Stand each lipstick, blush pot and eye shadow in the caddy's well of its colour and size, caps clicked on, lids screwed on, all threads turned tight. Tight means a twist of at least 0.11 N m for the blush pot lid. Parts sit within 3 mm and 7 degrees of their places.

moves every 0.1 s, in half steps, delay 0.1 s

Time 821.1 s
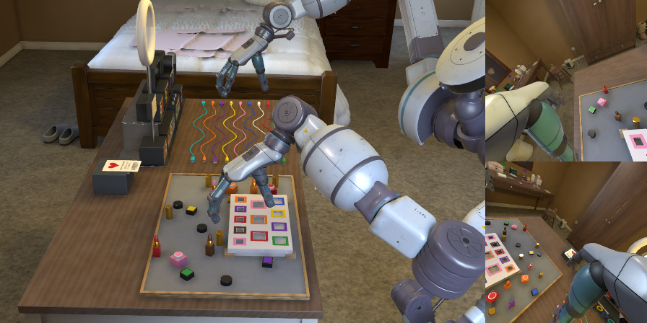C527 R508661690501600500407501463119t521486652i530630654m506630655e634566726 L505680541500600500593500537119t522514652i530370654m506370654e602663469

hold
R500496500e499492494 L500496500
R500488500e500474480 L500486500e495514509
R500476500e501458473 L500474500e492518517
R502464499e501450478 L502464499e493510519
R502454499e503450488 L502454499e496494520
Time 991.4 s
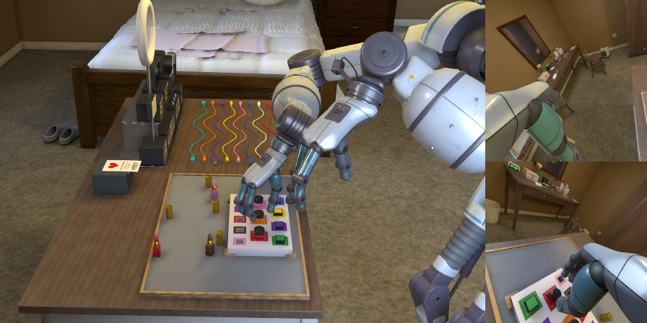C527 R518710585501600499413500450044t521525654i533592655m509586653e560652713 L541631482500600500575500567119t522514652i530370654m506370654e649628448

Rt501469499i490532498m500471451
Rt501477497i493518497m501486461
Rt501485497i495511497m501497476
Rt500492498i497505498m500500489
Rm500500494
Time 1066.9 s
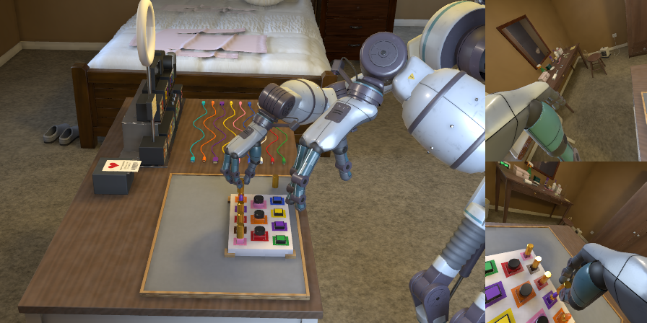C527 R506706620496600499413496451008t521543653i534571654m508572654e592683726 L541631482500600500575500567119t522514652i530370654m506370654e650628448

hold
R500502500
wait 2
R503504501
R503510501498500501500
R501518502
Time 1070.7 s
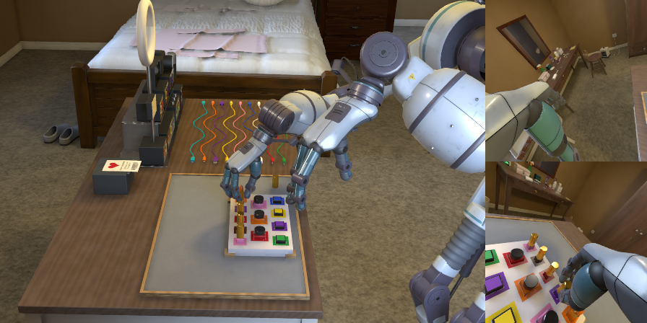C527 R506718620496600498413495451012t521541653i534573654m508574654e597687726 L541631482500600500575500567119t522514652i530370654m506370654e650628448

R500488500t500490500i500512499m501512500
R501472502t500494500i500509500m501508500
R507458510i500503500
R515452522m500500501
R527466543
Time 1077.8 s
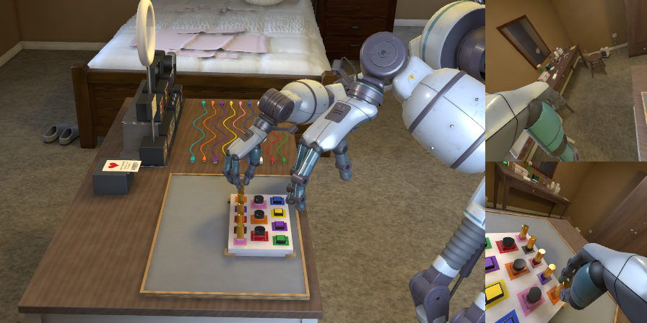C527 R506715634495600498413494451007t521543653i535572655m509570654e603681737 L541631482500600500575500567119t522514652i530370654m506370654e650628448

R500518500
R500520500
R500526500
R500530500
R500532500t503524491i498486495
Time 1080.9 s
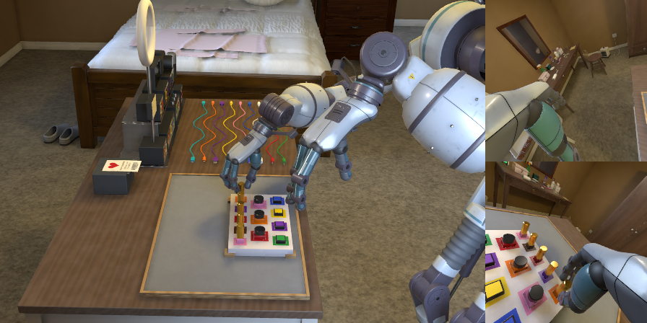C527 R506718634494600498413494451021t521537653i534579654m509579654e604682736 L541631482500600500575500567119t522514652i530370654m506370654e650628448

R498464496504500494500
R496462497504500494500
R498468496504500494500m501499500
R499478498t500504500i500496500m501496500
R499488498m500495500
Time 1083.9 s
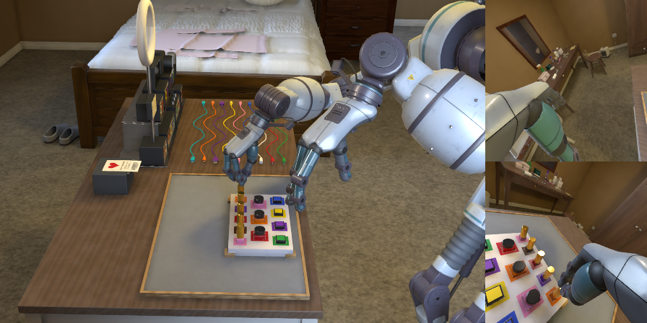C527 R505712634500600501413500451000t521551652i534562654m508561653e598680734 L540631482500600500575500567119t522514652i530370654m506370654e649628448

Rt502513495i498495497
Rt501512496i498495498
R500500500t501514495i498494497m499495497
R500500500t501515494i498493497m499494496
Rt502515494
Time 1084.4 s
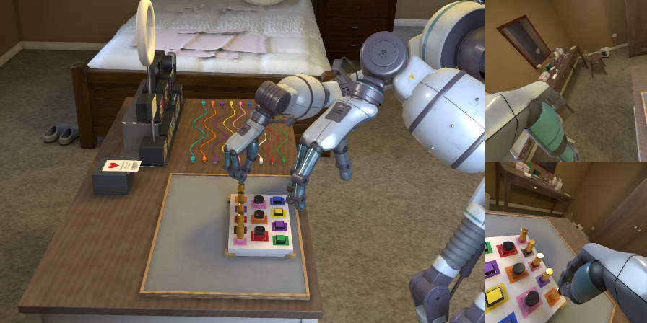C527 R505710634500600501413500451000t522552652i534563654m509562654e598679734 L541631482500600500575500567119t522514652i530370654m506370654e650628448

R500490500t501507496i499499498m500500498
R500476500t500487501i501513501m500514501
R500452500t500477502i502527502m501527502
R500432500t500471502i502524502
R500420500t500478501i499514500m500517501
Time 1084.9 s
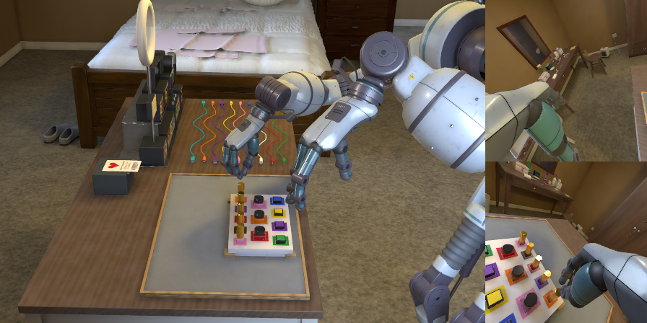C527 R505705634500600501413500451010t522544652i535575655m509575654e596677735 L541631482500600500575500567119t522514652i530370654m506370654e650628448

R500420500t500489500i498508499m499508500
R500438500m499504499
R500460500
R500482500
hold
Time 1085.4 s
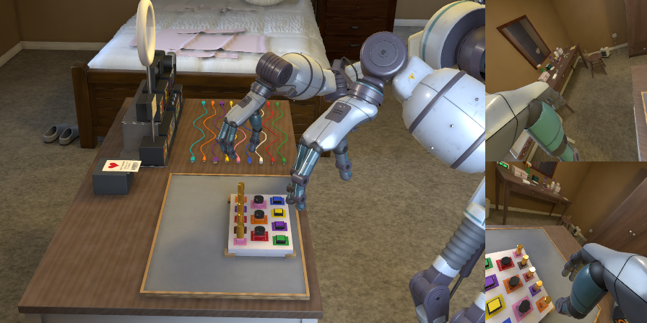C527 R505687634499600501413500451049t522523653i533593655m509593654e591672734 L541631482500600500575500567119t522514652i530370654m506370654e650628448

hold
hold
hold
R502496499499494498500t500503500i500497500m500498500
R504490498499488498500t500505500i500498500m500499500
R507490497500480500500t500508499i500496499m500497499
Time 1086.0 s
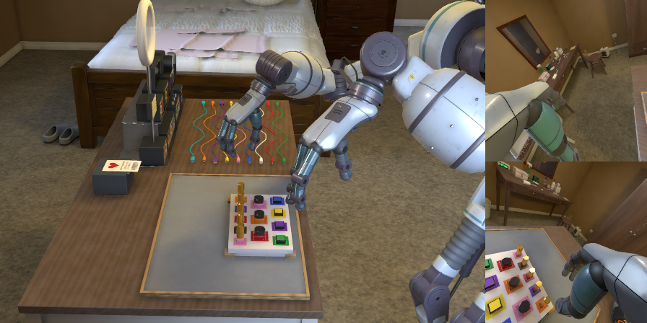C527 R506686634500600501414500450049t522523653i533593655m509593654e590671734 L541631482500600500575500567119t522514652i530370654m506370654e650628448

R509496496500472500500t500501500i500499500m501500500
R511500495500466500500m500499500
R512500492498464501500
R512500492498462501500
R513500494499462498500
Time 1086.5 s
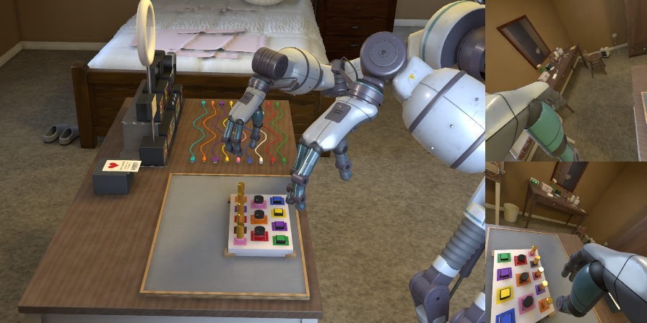C527 R508685632500600501429500429043t522527653i533590655m509591654e590668737 L541631482500600500575500567119t522514652i530370654m506370654e650628448

R513500494499462498500
R513500494500464500500
R513502494500464500500
R513500494499462498500
R511500495499462498500
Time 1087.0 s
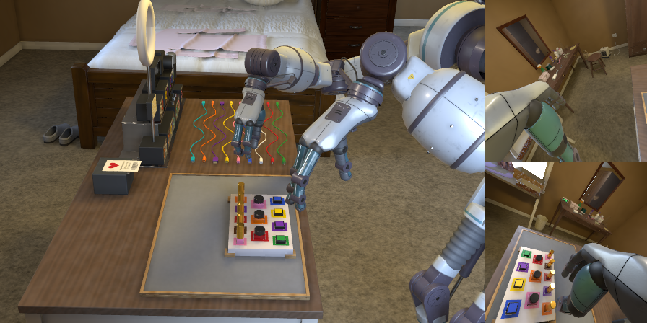C527 R512685631499600501458500409043t522526653i533590655m509591654e589666737 L541631482500600500575500567119t522514652i530370654m506370654e650628448

R510500493500464500500
R512506492502464499500
R514514491499462498500
R513538494499462498500
R511564495500464500500
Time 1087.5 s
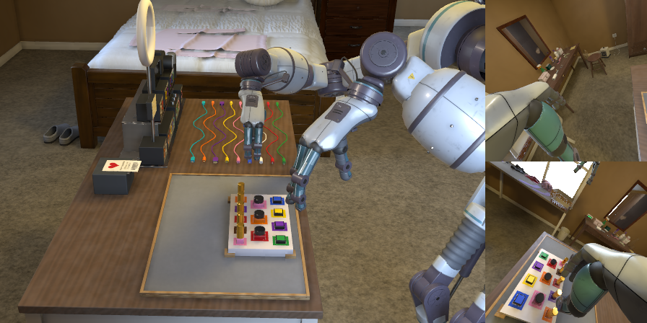C527 R515686629500600500491500400043t522526653i533590655m509591654e585667733 L541631482500600500575500567119t522514652i530370654m506370654e650628448

R511580495502464499500
R513582494502464499500
R511580495502466499500
R511576495500472500500
R507564497500480500500
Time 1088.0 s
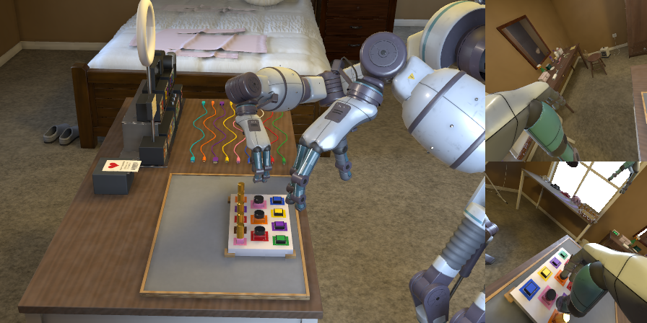C527 R518705627500600500524500403043t522526653i533590655m509591654e585674727 L541631482500600500575500567119t522514652i530370654m506370654e650628448

R505548497500488500500
R502532499
R500520500
R500510500
R500504500
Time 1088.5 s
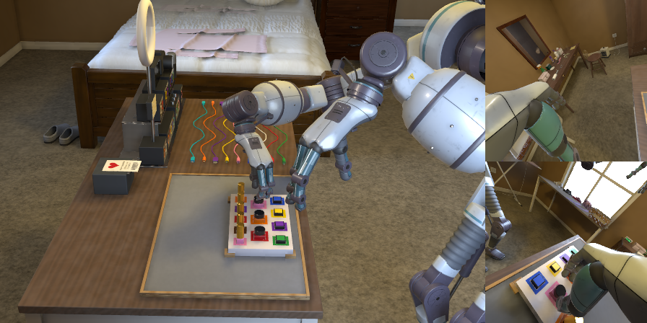C527 R519717627500600500534500406043t522526653i533590655m509591654e586678725 L541631482500600500575500567119t522514652i530370654m506370654e650628448

hold
hold
hold
R500514500
R500526500
R500526500
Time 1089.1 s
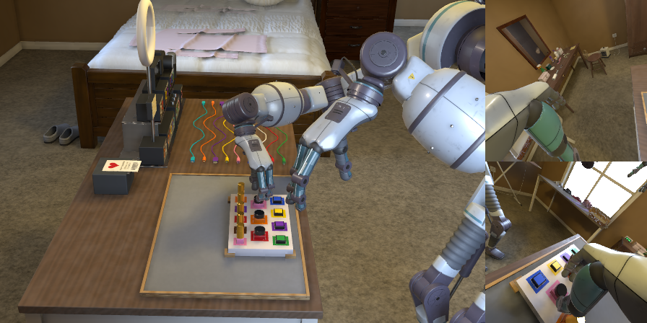C527 R519720627500600500534500406043t522526653i533590655m509591654e586678724 L541631482500600500575500567119t522514652i530370654m506370654e650628448

R500518500
R500510500
hold
hold
R500500500t500503500i500496500m500497501
R500502500t500505500i500494500m500496501
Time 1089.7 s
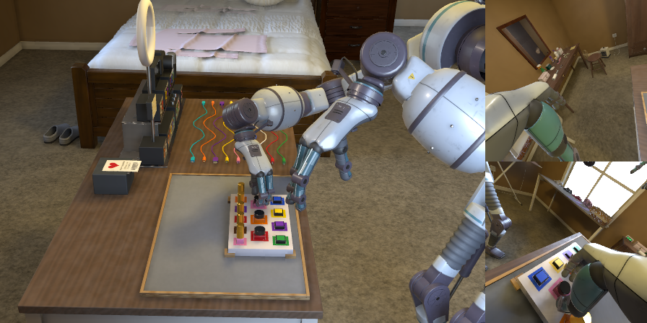C527 R519723627500600500534500406043t522526653i533590655m509591654e587680724 L541631482500600500575500567119t522514652i530370654m506370654e650628448

Ri500494500m500495500
Rt500504500i500494500m500494500
Rt500504500i500494500m500494500
Rt500504500i500494500m500495500
Rt499504500i500494500m500494500
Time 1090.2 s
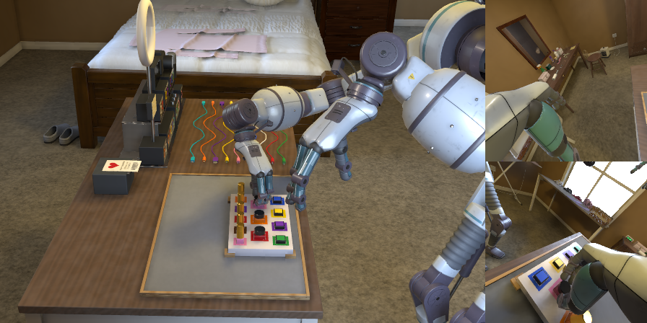C527 R519723627500600500534500406028t522533653i533581655m509582655e587680724 L541631482500600500575500567119t522514652i530370654m506370654e650628448

Rt499504500i500494500m500494500
Rt500499500i500499500m500495500
Rt500503499i500497499m500498499
Rt501510498i499494498m500497498
Rt501514497i499493498m500496498
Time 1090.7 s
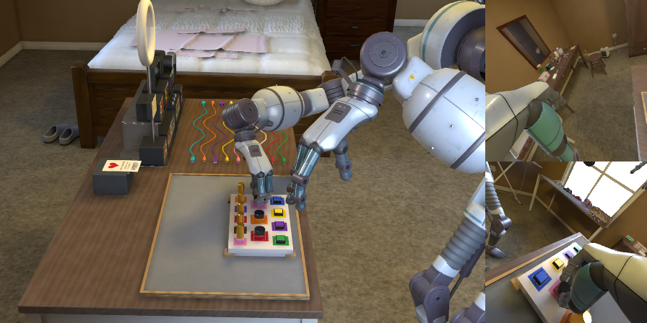C527 R519723627500600500534500406023t521534653i534577655m509577655e587680724 L541631482500600500575500567119t522514652i530370654m506370654e650628448

hold
Rt501513497i499492498m500494498
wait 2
Rt501514497
Rt501514496
R500500500500498500500i498492497
Rt501514496i498491497m500493497
hold
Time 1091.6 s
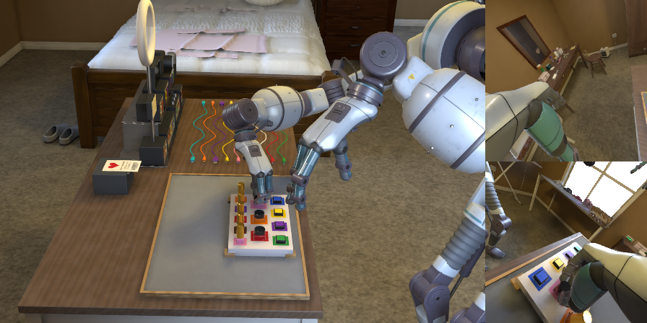C527 R519723627500600500534500406020t521536653i534577655m509577655e587680724 L541631482500600500575500567119t522514652i530370654m506370654e650628448

Rt501515496
hold
R500500500500502500500
R500500500500506500500
R500500500500510500500
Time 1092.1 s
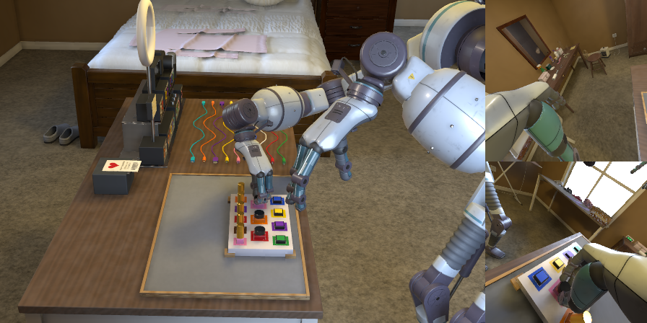C527 R519723627500600500534500406020t521536653i534576655m509577654e587680724 L541631482500600500575500567119t522514652i530370654m506370654e650628448

R500500500500512500500
R500500500500514500500
R500500500500516500500
R501500502500516500500
R500500500500516500500t503516496
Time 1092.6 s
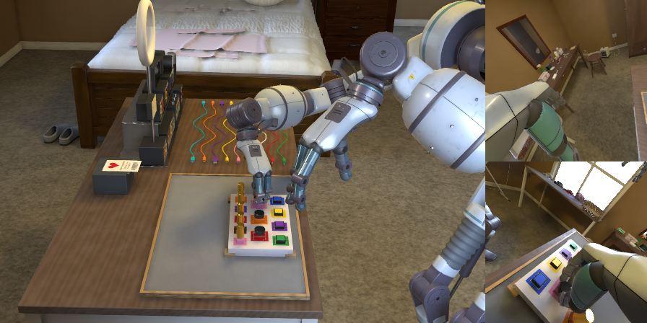C527 R519723627500600501522501402020t520536653i534576655m509577654e589680726 L541631482500600500575500567119t522514652i530370654m506370654e650628448

R500500500500516500500
R500500500500516500500t505517496m499492497
R498500501498516501500
R498500501498516501500m499491497
R500500500500516500500i498491497
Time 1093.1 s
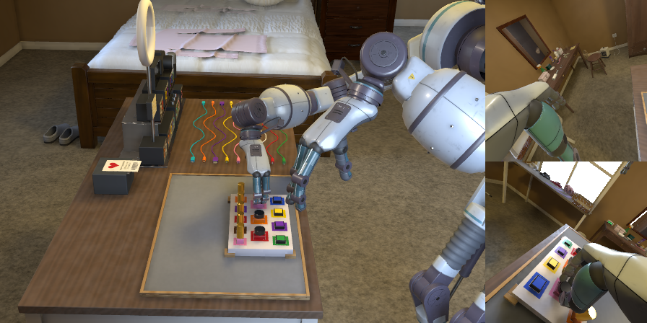C527 R519723627500600500508500400020t519536653i534576655m509578655e592680729 L541631482500600500575500567119t522514652i530370654m506370654e650628448

R499500498500512500500
R497500499500508500500t507517495
R498500501500506500500
R498500501501506502500
R500500500501506502500t508517495
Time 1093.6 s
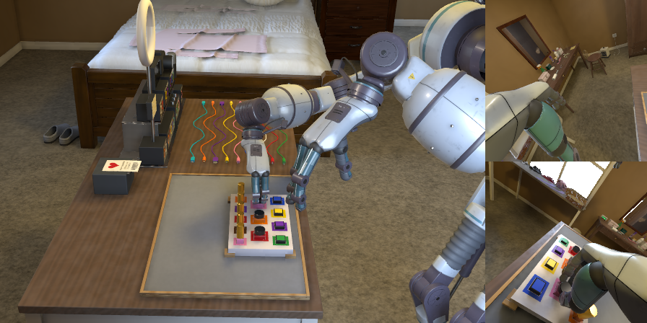C527 R519723627501600500500500400020t519536653i534575655m509578655e594680730 L541631482500600500575500567119t522514652i530370654m506370654e650628448

R500500500500506500500
R498500501500506500500
R498500501500506500500
R498500501500508500500
R500500500500498500500t509517496m499491496
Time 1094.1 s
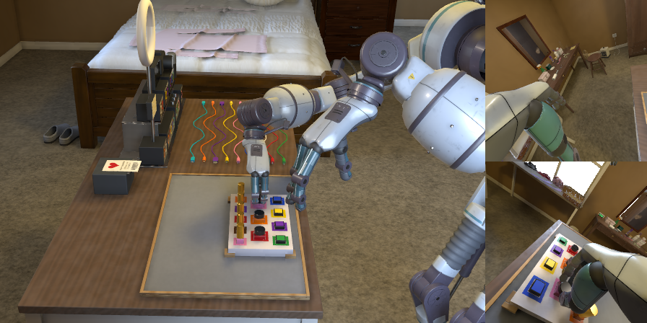C527 R519723627500600501494501400020t519536653i534575655m509578655e595680731 L541631482500600500575500567119t522514652i530370654m506370654e650628448

hold
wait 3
R500498500t505509498i499496499m500495498
Rt500499500i500499500m500499500
Ri500501500m500501500
hold
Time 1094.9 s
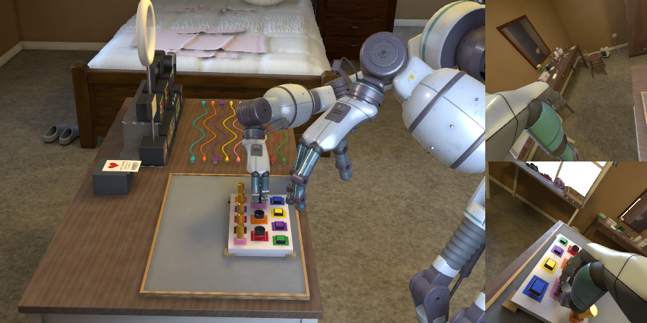C527 R519723627500600501497501400021t519535653i534576655m509578655e595680731 L541631482500600500575500567119t522514652i530370654m506370654e650628448

Rt501500500i500501500m500501500
Rt501499500i500501500m500501500
Rt501495500i500506500m500505500
R500496500t502491500i500512500m500508500
R500486500t502493500m500508500
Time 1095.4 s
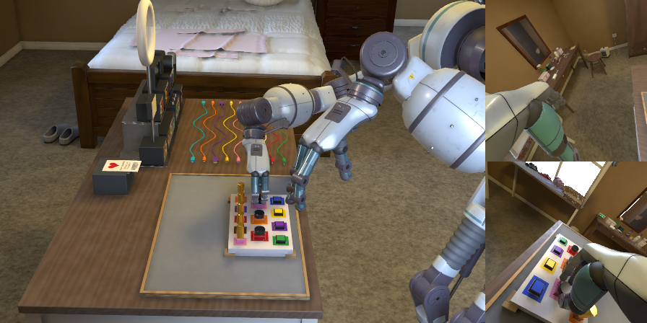C527 R519723627500600501497501400029t520531653i534580655m508582655e595680731 L541631482500600500575500567119t522514652i530370654m506370654e650628448

R500470500t501497500
R500448500
R500428500
R499416498t500497500i499503500m501504500
R501416497t500496500i499504500m501505500
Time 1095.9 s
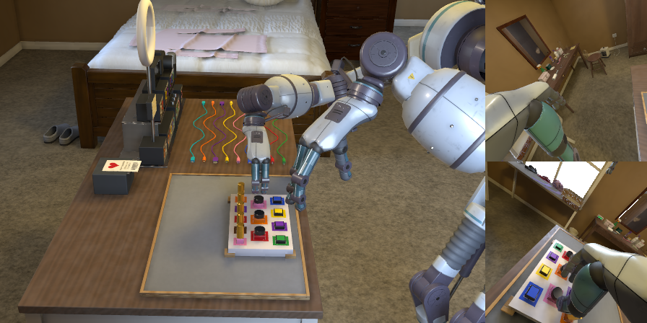C527 R519710627500600501496501400042t521527653i534589655m509589655e592676732 L541631482500600500575500567119t522514652i530370654m506370654e650628448

R500416500
R500418500
R500426500
R500442500
R500466500
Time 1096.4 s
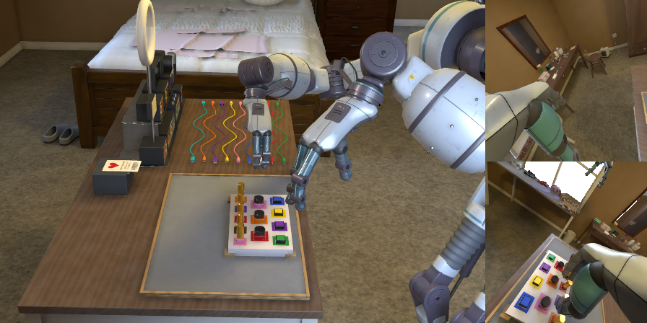C527 R519689627500600501496501400050t521523653i533593655m509594655e587669732 L541631482500600500575500567119t522514652i530370654m506370654e650628448

R500486500
hold
hold
hold
hold
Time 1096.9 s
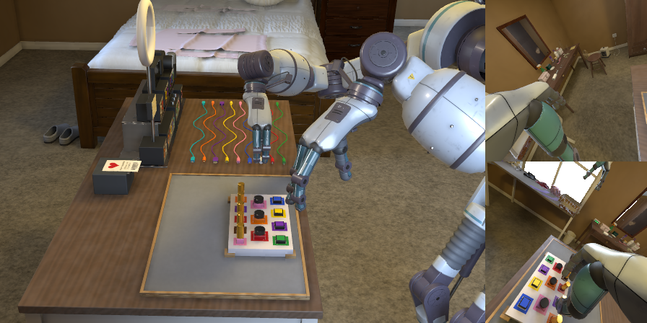C527 R519686627500600501496501400050t521523653i533593655m509594655e585668732 L541631482500600500575500567119t522514652i530370654m506370654e650628448

hold
hold
hold
hold
hold
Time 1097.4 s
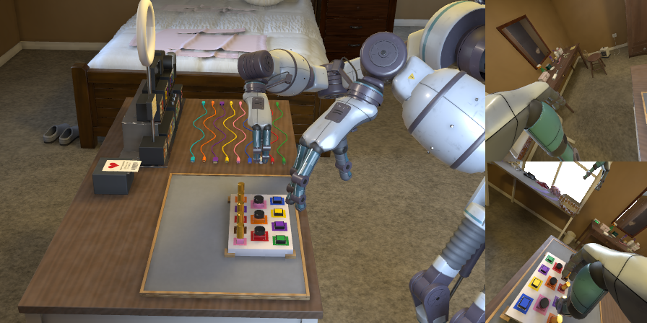C527 R519686627500600501496501400050t521523653i533593655m509594655e585668732 L541631482500600500575500567119t522514652i530370654m506370654e650628448

done
